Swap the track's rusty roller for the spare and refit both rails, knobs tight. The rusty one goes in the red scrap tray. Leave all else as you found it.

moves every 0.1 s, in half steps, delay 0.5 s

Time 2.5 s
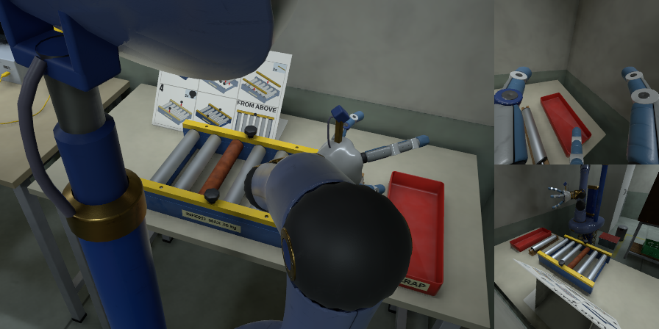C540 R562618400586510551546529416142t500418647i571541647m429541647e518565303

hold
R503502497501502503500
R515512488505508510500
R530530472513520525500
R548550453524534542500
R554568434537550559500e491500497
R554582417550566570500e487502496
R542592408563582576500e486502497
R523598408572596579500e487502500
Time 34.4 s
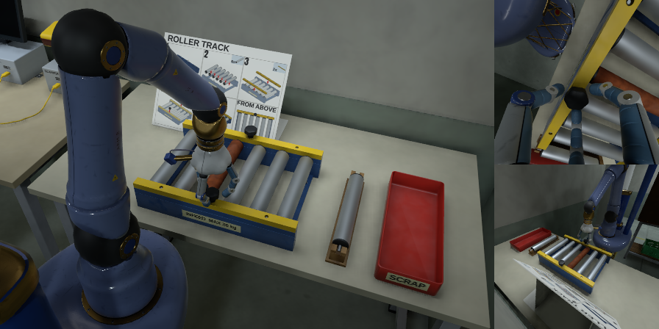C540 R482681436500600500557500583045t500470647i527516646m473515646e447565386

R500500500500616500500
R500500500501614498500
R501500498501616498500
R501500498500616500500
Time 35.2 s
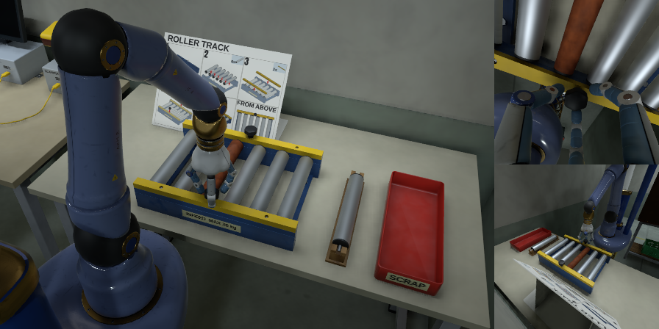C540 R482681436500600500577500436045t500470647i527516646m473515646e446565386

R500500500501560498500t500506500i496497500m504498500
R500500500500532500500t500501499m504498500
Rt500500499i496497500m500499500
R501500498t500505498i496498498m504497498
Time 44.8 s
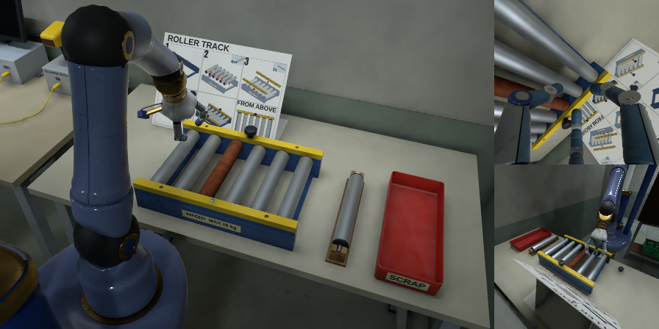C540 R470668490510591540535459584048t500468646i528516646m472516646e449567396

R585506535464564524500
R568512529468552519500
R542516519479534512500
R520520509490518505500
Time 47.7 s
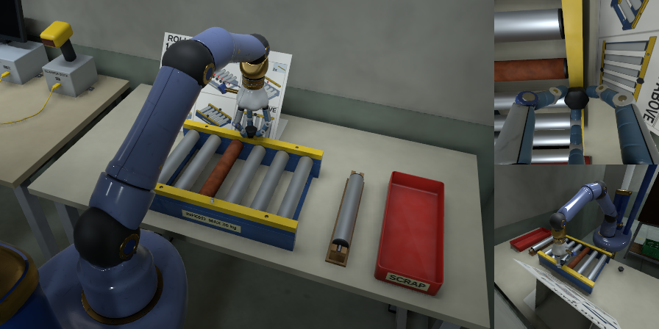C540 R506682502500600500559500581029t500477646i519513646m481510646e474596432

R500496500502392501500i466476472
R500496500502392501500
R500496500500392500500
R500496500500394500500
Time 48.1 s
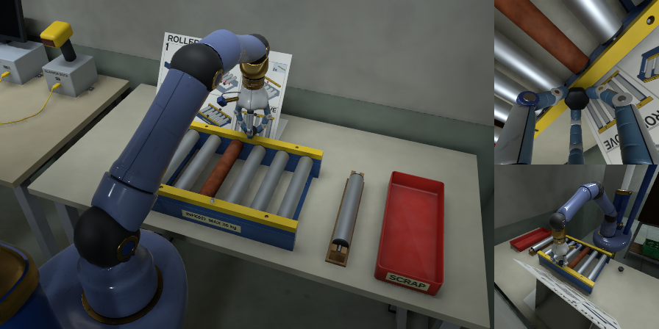C540 R506682502500600500485500599028t500478645i519513646m481510646e478597429

R501496498500394500500m537482471
R501496498502394501500
R501496498502394501500
R501496498500392500500
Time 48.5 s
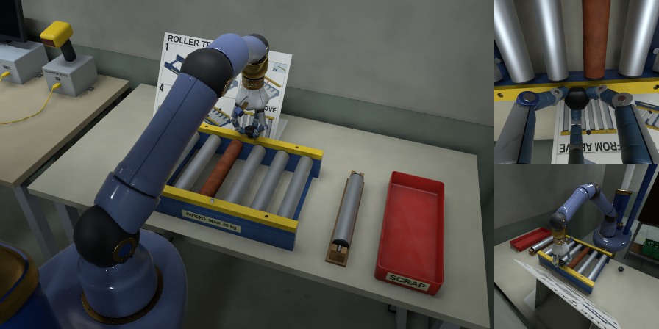C540 R506682502500600500420500560028t500478645i519513646m481510646e483598428

R501496498500392500500t500527484i467477473m536482473
R501496498500408500500t500514494i482487490m520491490
R501496498500432500500t500499500i499500500m501500500
R501496498500460500500i501500500m499500500
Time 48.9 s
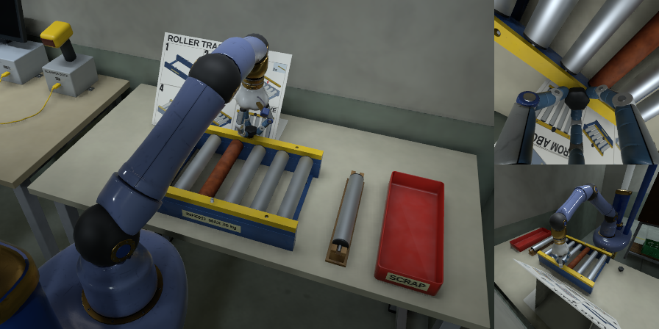C540 R506682502500600501400500497028t500478645i519513646m481510646e486600426

R501498498502484501500t500499500i502500500m499501500
R501498498500524500500t500499499i502500499m500501499
R500500500500574500500t500497500i503501500m499502499e492496504
R500500500498606499500t500494500i505501500m496504499
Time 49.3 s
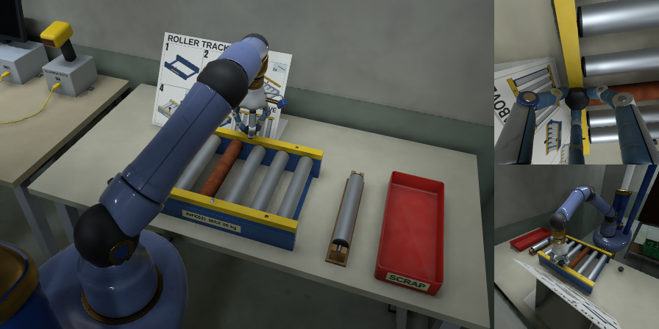C540 R506682502500600500423500437030t500477646i519514646m480510646e489602425

R501500498498614499500t500495501
R500500500500614500500
R498500499500616500500
R498500499500616500500i501500501m500500501
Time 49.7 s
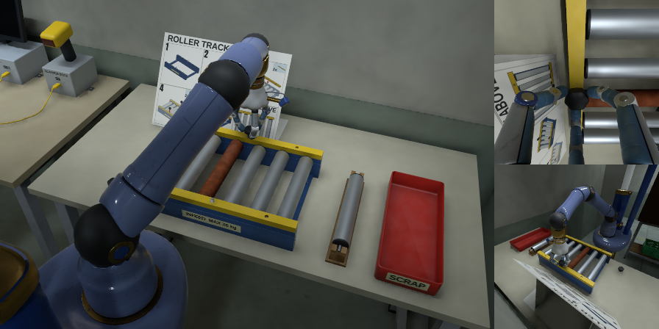C540 R506681502500600500413500450035t500475645i521515646m478512646e489602425

R500498500498616499500
R500498500498616499500i501500500
R500500500500616500500
R500500500500616500500
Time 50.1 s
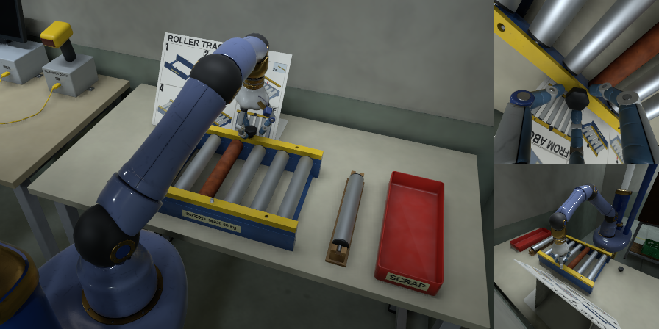C540 R506681502500600500405500530044t500470646i525515646m473515646e485599426

R500500500500614500500
R500500500500614500500e485496508
R500500500498616499500
R501500498498616499500
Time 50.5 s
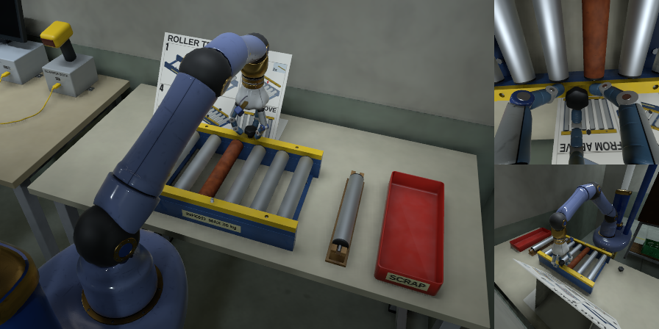C540 R506681502500600500468500595044t500470646i526515646m474515647e480597429

R500500500500616500500
R500498500500616500500
R500498500500616500500
R500500500498614499500
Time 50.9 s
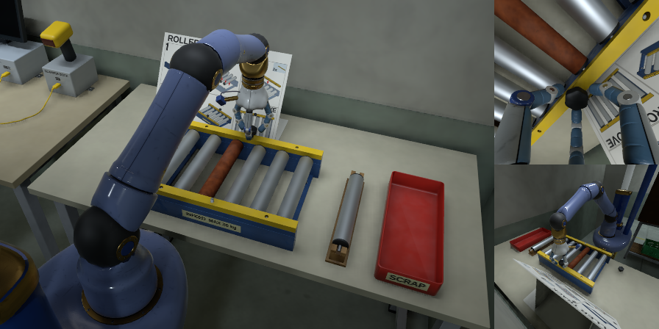C540 R506681502500600500540500592044t500470646i526515646m474515647e476596430

R500500500499616497500
R500500500499616497500
R500498500501616498500
R501500498500614500500
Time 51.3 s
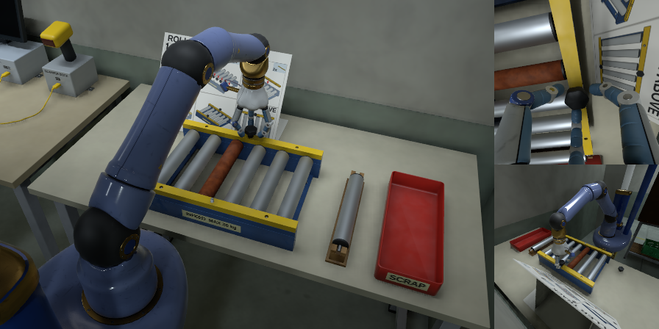C540 R506681502499600500595500532044t500470646i526515646m474515647e471596433

R500500500500614500500m501499499
R500500500498616499500t500504500i496498500m505497499e484502509
R500500500499616497500
R500500500499598497500t500504500m504498500
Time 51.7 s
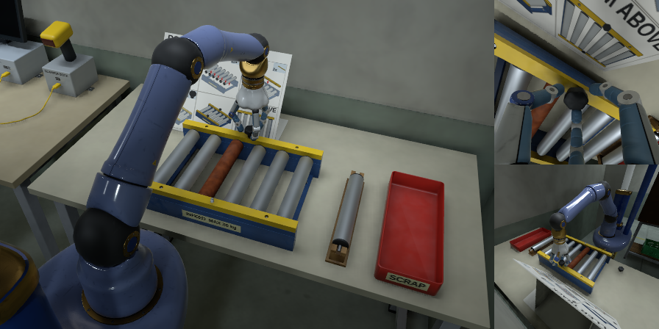C540 R506681502500600500587500451044t500470646i526515646m474515647e466596435

R498500499500570500500t500504500i496498500m503498500
R500498500500542500500t500504500i496498500m499500500
Rt500504500i496498500
R500500500500504500500t500499500i496497500
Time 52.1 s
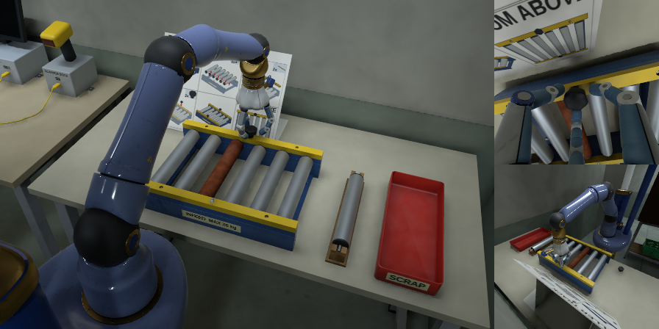C540 R506681502500600500522500402038t500473646i524514646m477513646e463596437

Rt500501500i499499500m501499500
Rt500514494i484490491m517490492
R500500500500470500500t500521491i478487487m524486488
R500500500500426500500t500518492i480488489m520489490
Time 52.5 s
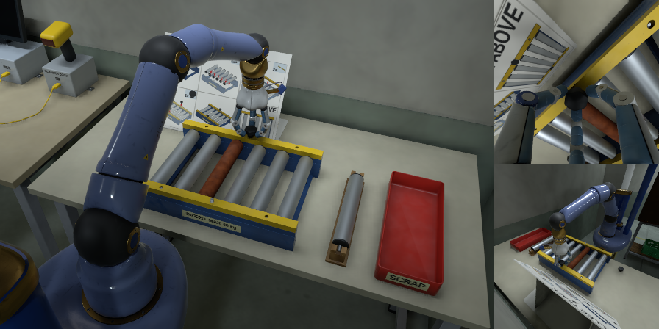C540 R506681502500600500487500401034t500476647i520512647m477513646e461597439

R500498500500394500500t500520490i478486486m523487487
R500498500500386500500t500523488i474484483m526485484
R500498500501384503500t500526486i471482479m530483480
R500498500501384503500t500528484i468480476m533481477
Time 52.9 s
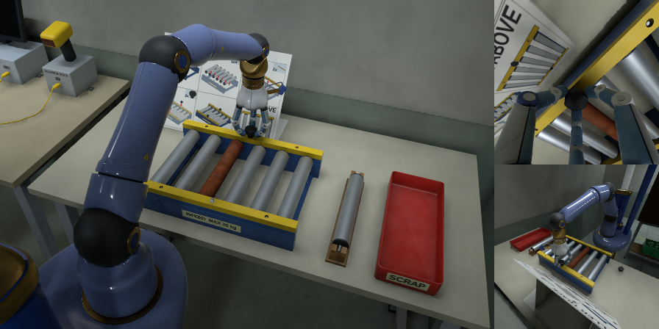C540 R506681502500600500495500400030t500477646i518511646m479512646e461597438

R500498500502384501500t500531482i465478472m535479473
R498498499502384501500
R498498499500384500500
R498498499500384500500i466478472
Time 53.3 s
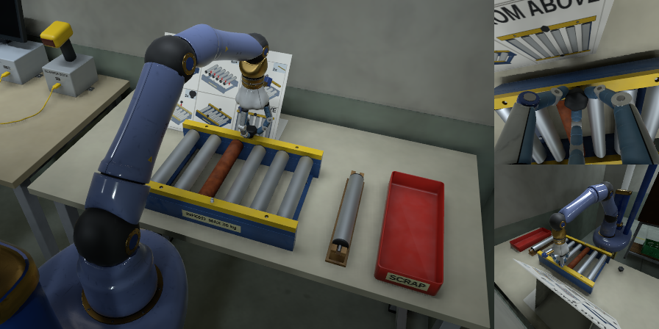C540 R506681503500600500567500426029t500478646i518512646m480512646e465596436

R498498499501384503500
R498498499501384503500
R500498500500384500500
R500498500500384500500
